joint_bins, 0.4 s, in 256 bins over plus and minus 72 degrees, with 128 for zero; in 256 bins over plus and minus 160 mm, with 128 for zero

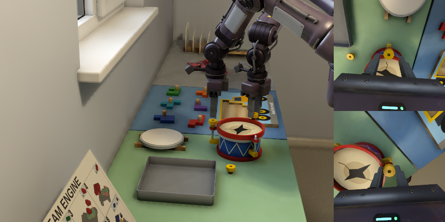R joints 118 35 -132 123 -58 5 -165, 383 -160 115, 0 -1 -100, -40 -92 1, 27. L joints 120 -9 -136 83 -42 35 -159, 497 -45 146, 0 0 -100, 27 -96 0, 46. Torso joints 686. Base. Camera 56 1448 745, 35 -86 -36, -92 -38 1

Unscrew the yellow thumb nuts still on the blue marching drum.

128 128 128 128 128 128 128 0 122 128 128 127 128 123 136 106 128 128 128 128
